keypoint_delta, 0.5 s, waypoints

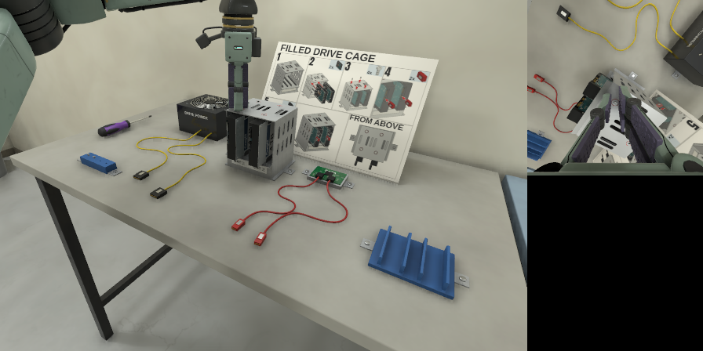R -49 203 665, 0 100 0, -8 0 100, 12. Base. Camera 368, 2 51 86, 100 -4 0

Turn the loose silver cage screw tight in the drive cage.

R501503501501500503498500492 B500500500
